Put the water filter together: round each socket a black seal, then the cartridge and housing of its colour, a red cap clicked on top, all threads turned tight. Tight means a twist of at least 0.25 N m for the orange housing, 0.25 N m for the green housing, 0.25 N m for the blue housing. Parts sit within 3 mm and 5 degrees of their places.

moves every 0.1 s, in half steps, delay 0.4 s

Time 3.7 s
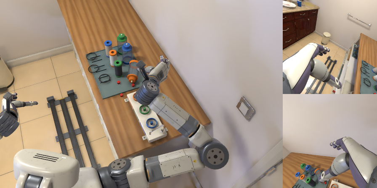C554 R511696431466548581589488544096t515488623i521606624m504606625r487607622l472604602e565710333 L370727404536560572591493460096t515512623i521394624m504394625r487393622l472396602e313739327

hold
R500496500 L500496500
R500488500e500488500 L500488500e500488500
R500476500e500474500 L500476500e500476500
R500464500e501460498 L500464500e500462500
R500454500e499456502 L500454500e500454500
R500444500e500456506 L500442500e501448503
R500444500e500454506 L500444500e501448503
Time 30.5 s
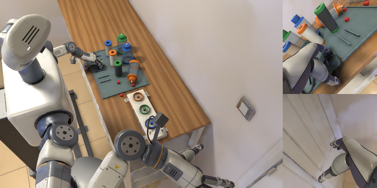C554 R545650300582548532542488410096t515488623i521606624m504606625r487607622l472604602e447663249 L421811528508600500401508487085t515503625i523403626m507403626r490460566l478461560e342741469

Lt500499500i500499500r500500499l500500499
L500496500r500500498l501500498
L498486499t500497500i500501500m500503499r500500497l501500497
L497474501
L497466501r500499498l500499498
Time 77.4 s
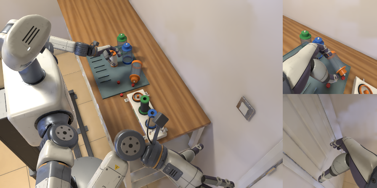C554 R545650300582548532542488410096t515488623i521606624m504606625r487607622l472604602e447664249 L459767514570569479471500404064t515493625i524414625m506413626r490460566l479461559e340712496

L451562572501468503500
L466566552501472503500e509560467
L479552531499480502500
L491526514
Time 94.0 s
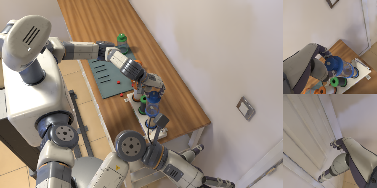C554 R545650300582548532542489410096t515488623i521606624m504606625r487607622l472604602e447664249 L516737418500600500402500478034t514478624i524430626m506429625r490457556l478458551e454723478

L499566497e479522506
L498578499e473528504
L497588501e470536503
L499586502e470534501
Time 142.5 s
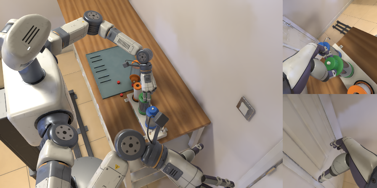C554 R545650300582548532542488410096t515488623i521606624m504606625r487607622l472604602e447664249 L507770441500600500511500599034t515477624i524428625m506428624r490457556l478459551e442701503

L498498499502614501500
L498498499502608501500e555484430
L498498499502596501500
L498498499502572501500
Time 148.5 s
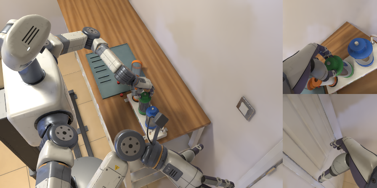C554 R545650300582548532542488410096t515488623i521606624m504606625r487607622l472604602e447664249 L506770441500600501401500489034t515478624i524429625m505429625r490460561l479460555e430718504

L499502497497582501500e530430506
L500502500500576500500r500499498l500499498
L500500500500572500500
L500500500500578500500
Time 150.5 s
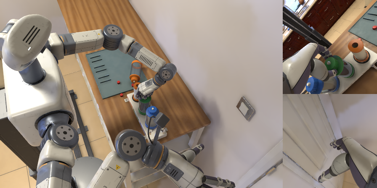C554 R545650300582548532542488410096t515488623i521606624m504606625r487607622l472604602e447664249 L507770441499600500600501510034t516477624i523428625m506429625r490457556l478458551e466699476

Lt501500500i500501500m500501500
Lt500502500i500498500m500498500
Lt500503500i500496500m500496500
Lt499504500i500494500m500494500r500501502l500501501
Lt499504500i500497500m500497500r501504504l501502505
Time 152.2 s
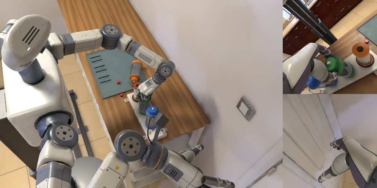C554 R545650300582548532542488410096t515488623i521606624m504606625r487607622l472604602e447664249 L507770441500600501581500559048t515485625i524422625m507421625r490459565l479461560e461702483

L500500500499384497500
L499500502498384499500
L498500499498392499500e439468550
L498500499499408497500
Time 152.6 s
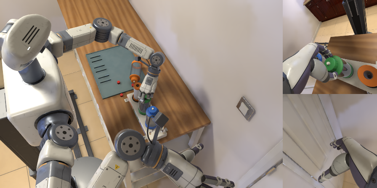C554 R545650300582548532542488410096t515488623i521606624m504606625r487607622l472604602e447664249 L507770441500600501526499597048t515485625i524422625m507421625r490460566l479461560e447703498

L498500499501422498500m499501500
L499500497500428500500e476490515
L499500496500428500500e472526510
L501500498498426499500e466564501
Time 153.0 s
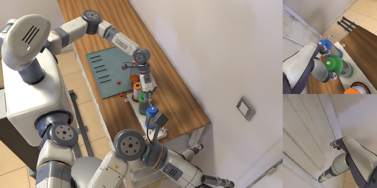C554 R545650300582548532542488410096t515488623i521606624m504606625r487607622l472604602e447664249 L506770441500600501450499587048t515485625i524422625m507421625r490460566l479461560e435697508

L500500500500424500500e465590491
L501500503500410500500e474602477
Re496494501 L501500503501396498500
L504500501501398498500
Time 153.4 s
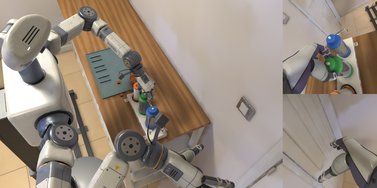C554 R545650300582548532542489410096t515488623i521606624m504606625r487607622l472604602e447664249 L506770440499600500419499559048t515485625i524422625m506422625r490460566l479461560e429701510

L504500501503414499500m501500500
L503500499502450501500
L500500500502480501500
hold
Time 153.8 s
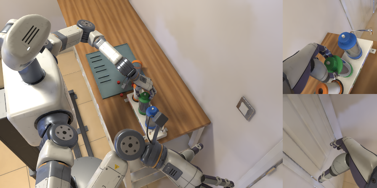C554 R545650300582548532542488410096t515488623i521606624m504606625r487607622l472604602e447663249 L506770441500600499400500499048t515485625i524422625m506422625r490460566l479461560e427718505

Lt500493500i500507500m499507500
Lt500495500i500503500m499502500
Lt501479496i499510499m499509498r500500498l500499498
Lt500496500i500506500m500505500r500500501l501500500
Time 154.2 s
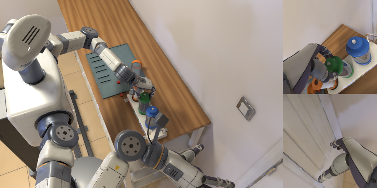C554 R545650300582548532542488410096t515488623i521606624m504606625r487607622l472604602e447663249 L507770441500600500403500477048t515485625i524422625m507422625r490460566l479461560e430721501

Lt499500500i500501500m501500500r500500501
Lt502481496i499509498m500508498r500500499l500500499
Lt504463487i498518495m500516494r500500497l500500497
Lt505454479i498523492m499521491
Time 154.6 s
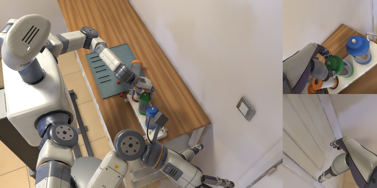C554 R545650300582548532542488410096t515488623i521606624m504606625r487607622l472604602e447663249 L506770441500600500403500477036t515478624i523427626m506427625r490460565l479461559e430721501

L501502498500508500500r500500497l501499497
L503502499500536500500t506455479i497525492m499522491r500500497
L503502499500568500500l501499498
L501502498499596502500t506458481i497523493m500520492r500500497l500500498e480438542
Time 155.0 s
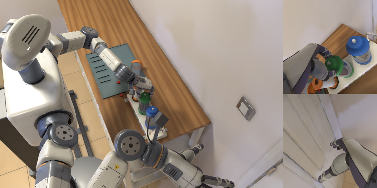C554 R545650300582548532542488410096t515488623i521606624m504606625r487607622l472604602e447663249 L506770441500600500403500477033t515477624i524428625m506428625r490460563l479461557e430721501

L501502498499608502500t505463485i497520494m501517494l500500498e501402542
L501502498498598499500t504467488i497518495m501515495r500499497l500500498e522388530
L499502497498580499500t504470490i498516496m500514496l500499498e534398513
L499502497498570499500t503471490i498515496m500513496r499499498e538418500
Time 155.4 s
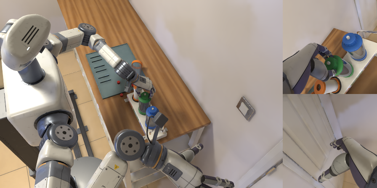C554 R545650300582548532542488410096t515488623i521606624m504606625r487607622l472604602e447663249 L506770441499600501401499516033t515476624i524428625m505429624r491460560l479460554e427715506

L501502498500568500500t503473492i498515497m500512497r499499499
L501500498500570500500t503471491m500513496l500499499
L499500497499572502500t504466488i498518495m500515495r500498499
L499500497499576502500
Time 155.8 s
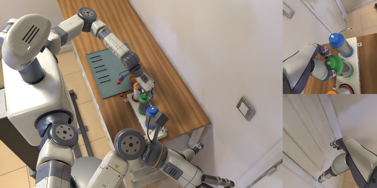C554 R545650300582548532542488410096t515488623i521606624m504606625r487607622l472604602e447663249 L506770441500600500431500572034t515477624i524428625m506429625r490459557l479459552e432695510

L499500497499590502500t503466488
L499500497500606500500e562520451
L499500497498618499500
L498500499500622500500
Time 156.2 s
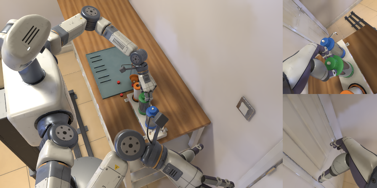C554 R545650300582548532542488410096t515488623i521606624m504606625r487607622l472604602e447663249 L507770441500600501467499594034t516477624i524428625m506429625r490457556l478458551e437697507

L498500499500624500500e584500416
L498500499500624500500
L498500499502612501500
L495500503502596501500t497466488e548486438
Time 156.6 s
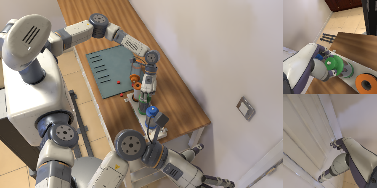C554 R545650300582548532542488410096t515488623i521606624m504606625r487607622l472604602e447663249 L507770441500600500540500592034t516477624i524429625m506429625r490457556l478458551e450701496

L494498506502562501500t491467488m501510496
L495498509502530501500t485468489
Lt482469489m501507497
Lt480470489i500517495m502507497
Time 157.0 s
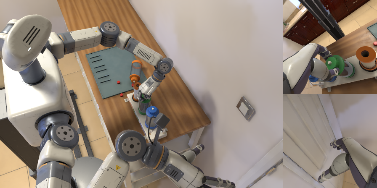C554 R546650299582548532542489410096t515488623i521606624m504606625r487607622l472604602e447663249 L507770440500600499593500536031t529476624i522428625m505434624r490457556l478458551e463700481

Lt479471490i500517496
Lt493483496i500509498m501504498
Lt500498500i500501500m500501500
Lt501502500i499498500m500499500
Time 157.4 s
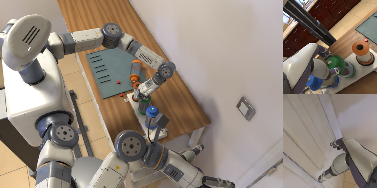C554 R545650300582548532542488410096t515488623i521606624m504606625r487607622l472604602e447663249 L507770440500600499595501530031t528476624i523428625m504433624r490457556l478458551e464699479

Lt500504500i499496500m500497500
Lt497508500i500491500m500492500r500501502l500501501
Lt491508500i501494500m501490500r500502504l500502504
Lt490504500i501498500m502493500r500503505l500501503
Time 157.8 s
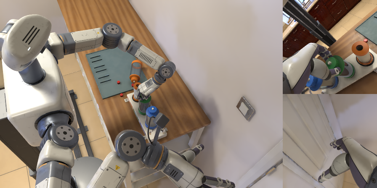C554 R545650300582548532542489410096t515488623i521606624m504606625r487607622l472604602e447663249 L506770440499600499596501529034t529478624i523428625m504431625r490457556l478458551e464699479

Lt491500500m502498500r500501506l501501505
hold
Lt497499500r500500504l500500503
Ll500500502
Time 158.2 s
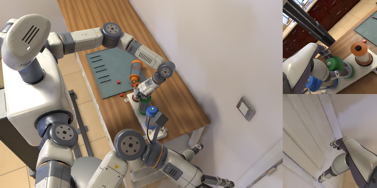C554 R545650300582548532542488410096t515488623i521606624m504606625r487607622l472604602e447663249 L506770441500600500596500529050t521486624i523420625m505421625r490459560l478460554e464698479

Lt499500500l500500502
Lt499500500r500500501
hold
L500486500l500501501
L500470500
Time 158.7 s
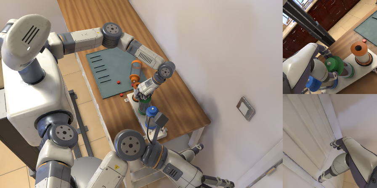C554 R545650300582548532542488410096t515488623i521606624m504606625r487607622l472604602e447663249 L506770441500600500596500529048t515485624i523421625m506422625r490460566l478460559e464698479

L500460500
L500462500
L500474500
hold
hold
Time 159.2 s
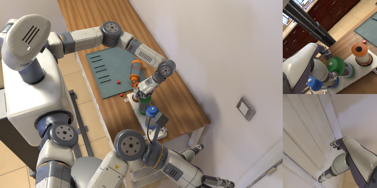C554 R545650300582548532542488410096t515488623i521606624m504606625r487607622l472604602e447663249 L506766441500600500596500528048t515485624i523421625m506422625r490460566l478461560e464696480

hold
L500500500t500501500i500499500
Lt500506501i500493501m500496501r500501503
Lt500515501i499484501m499487502r499500521l502504510
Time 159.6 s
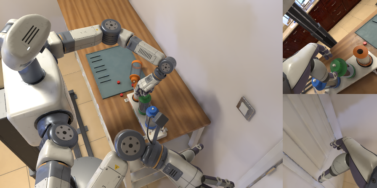C554 R545650300582548532542488410096t515488623i521606624m504606625r487607622l472604602e447663249 L507762441500600500596500529048t515485624i523421625m506422625r490460566l478461560e464695481

Lt500522499i498478499m499478501r497477548l500493535
Lt500520498m498478500r497448551l495461547
Lt500513498i499490498m499485499r498437530l491434529
Lm499493499r500461507l493449508
Lr500480498l499475494
Lr500492498l500490495
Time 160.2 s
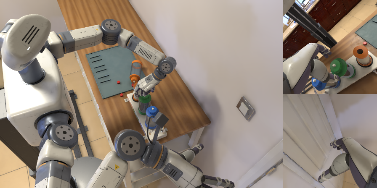C554 R545650300582548532542488410096t515488623i521606624m504606625r487607622l472604602e447663249 L506762441500600500596500529086t515503625i522401626m505404627r489450605l480461586e464695481

L498498506500494500500t500496501i500504501m500505500r500502499l501498499
L497494516500484500500t500494501r500504499l500500501
L496492526500474500500i500505501r500504500
L493488534500466500500t500496501i500502501m500499500r500502500l500502501
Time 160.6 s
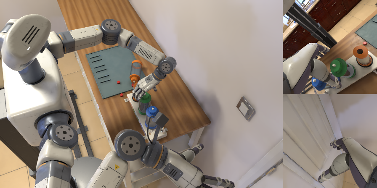C554 R545650300582548532542488410096t515488623i521606624m504606625r487607622l472604602e447663249 L506762441500600500596500529096t515512623i521395624m504393626r487395622l472399604e464695481

L491486539500460500500t500491502i500505501m500502500r500501500e465488548
L491486541500458500500t500497501i500501500m500500499l500499500
L491486539500460500500t500493501i500503500m500502500
L493486540498460499500t500488501i500505501m500503500
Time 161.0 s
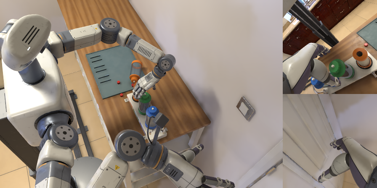C554 R545650300582548532542489410096t515488623i521606624m504606625r487607622l472604602e447663249 L506761444500600500592500540092t515506624i521400626m504398626r487399622l472401605e460695486

L493488540498458499500t500505499i500498499m500502500
L493490542500458500500
L491492539500460500500
L491496541500460500500e456492536
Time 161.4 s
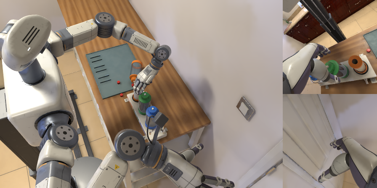C554 R545650300582548532542488410096t515488623i521606624m504606625r487607622l472604602e447664249 L504758452500600500577500564083t515499626i521403626m504399625r487400622l472401605e453693495

L491500541500458500500
L490500543500458500500
L491502541500460500500
L491504541501460498500
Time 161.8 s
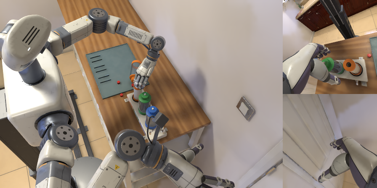C554 R545650300582548532542488410096t515488623i521606624m504606625r487607622l472604602e447664249 L503756460500600500556500583089t515505625i521401625m504401625r487400622l472400605e444693503

L491510539501458498500
L493516535500460500500
L493520534500460500500e458500520
L493524534500460500500e458502518
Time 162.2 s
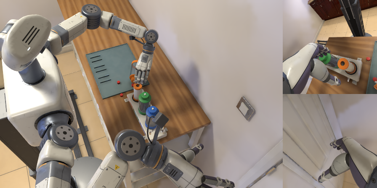C554 R545650300582548532542488410096t515488623i521606624m504606625r487607622l472604602e447663249 L501757468500600500531500595090t515505625i521401625m504401625r487400622l472400605e434692509

L493526534501458498500e454502519
L493526534501460498500e459502516
L493524534500460500500
L493524534500460500500
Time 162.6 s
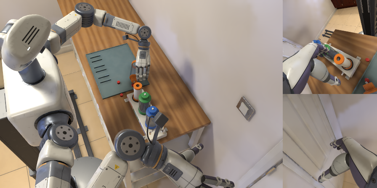C554 R545650300582548532542488410096t515488623i521606624m504606625r487607622l472604602e447663249 L499760475500600500503500600090t515505625i521401625m504401625r487400622l472400605e426693513

L493526534500458500500
L493526534501458498500
L493526534501458498500
L491526533500460500500
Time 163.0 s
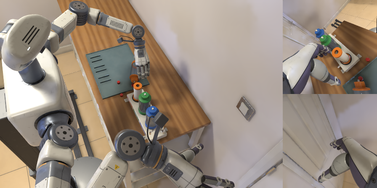C554 R545650300582548532542488410096t515488623i521606624m504606625r487607622l472604602e447663249 L498765482500600501476500597090t515505625i521401625m504401625r487400622l472400605e418694516

L491526533500460500500
L493524534501460498500
L494526532501460498500
L493526534500460500500e475492505
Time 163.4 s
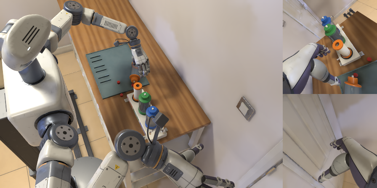C554 R545650300582548532542488410096t515488623i521606624m504606625r487607622l472604602e447663249 L497770489501600501449500586090t515505625i521401625m504401625r487400622l472400605e410695518

L493526534500458500500
L495524534501458498500
L494526532500460500500
L493526534502460501500
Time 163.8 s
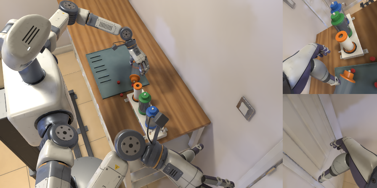C554 R545650300582548532542488410096t515488623i521606624m504606625r487607622l472604602e447663249 L495776496500600501425500566090t515505625i521401625m504401625r487400622l472400605e405695519

L493526534502460501500
L493524534501458498500
L494524530501462498500
L493520527500466500500e504490501
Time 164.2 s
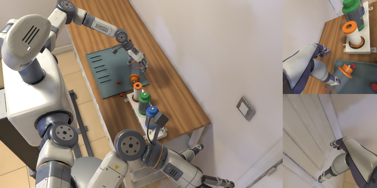C554 R545650300582548532542488410096t515488623i521606624m504606625r487607622l472604602e447663249 L494780502500600501411500546090t515505625i521401625m504401625r487400622l472400605e402694520

L496514518500476500500
L499506510
L499504502500496500500
hold
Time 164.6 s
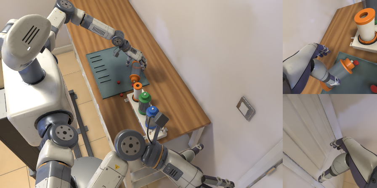C554 R545650300582548532542488410096t515488623i521606624m504606625r487607622l472604602e447663249 L493785508500600502402500521090t515505625i521401625m504401625r487400622l472400605e401692520

hold
L500522500
L500546500
L500564500
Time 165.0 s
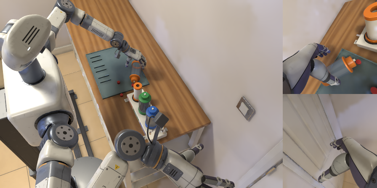C554 R545650300582548532542488410096t515488623i521606624m504606625r487607622l472604602e447663249 L492786510500600502401500513090t515505625i521401625m504401625r487400622l472400605e401692520

L501564503500498500500
L499554502
L499540502
L499532502
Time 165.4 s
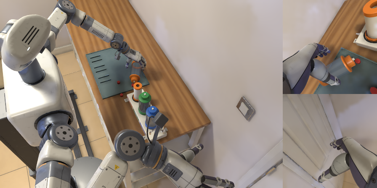C554 R545650300582548532542488410096t515488623i521606624m504606625r487607622l472604602e447663249 L492792510500600502401500513090t515505625i521401625m504401625r487400622l472400605e404695519

L500530500
L500520500
hold
hold
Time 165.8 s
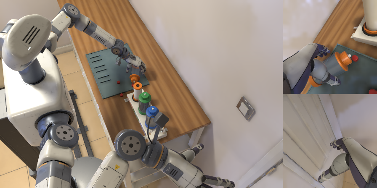C554 R545650300582548532542488410096t515488623i521606624m504606625r487607622l472604602e447663249 L492802510500600502401500512090t515505625i521401625m504401625r487400622l472400605e407700518

Lt500495500i500507500m500506500r500506500l500502501
Lt500489500i500513500m500512500r500512500l500507503
Lt500490500i500512500m500512500r500512500l500507503
Lt500491499i500512500m500512500r500512500l500507503
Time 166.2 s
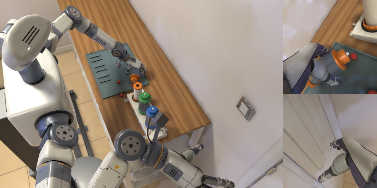C554 R545650300582548532542488410096t515488623i521606624m504606625r487607622l472604602e447663249 L492805510500600502401500512090t515505625i521401625m504401625r487400622l472400605e408701517

Lt500490499i500506500m500505500r500505500l500510502
Lt500496500i500502500m500501500r500501500l500509501
Lt500481500i500508500m500503500r500502500
Lt501468497i499516499m500507499r500504500
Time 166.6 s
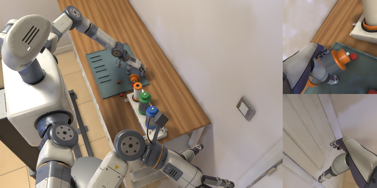C554 R545650300582548532542488410096t515488623i521606624m504606625r487607622l472604602e447663249 L492805510500600502401500512067t515495625i521413625m504413625r487412622l472407608e408701517

Lt501463494i499519498m500509498l500501500
Lt501463493i499521497m500512498r501505500l500503500
Li500522497
Ll501504500
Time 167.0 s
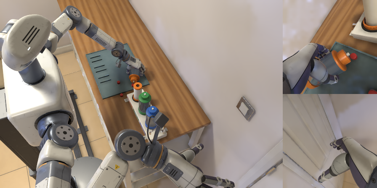C554 R545650300582548532542488410096t515488623i521606624m504606625r487607622l472604602e447663249 L492805510500600502401500512063t516493625i521415625m504415625r487414622l472416609e408701517

Lt500464493
hold
hold
Le488514498
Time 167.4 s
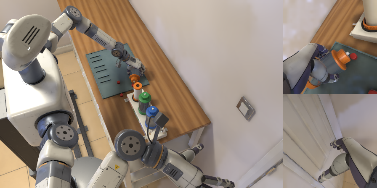C554 R545650300582548532542488410096t515488623i521606624m504606625r487607622l472604602e447663249 L492805510500600502401500512062t517493625i521416625m504415625r488415622l472418609e408701517

Le478528497
Lt498463493e472536495
Le472532495
L500498500e475532494
Le475532492
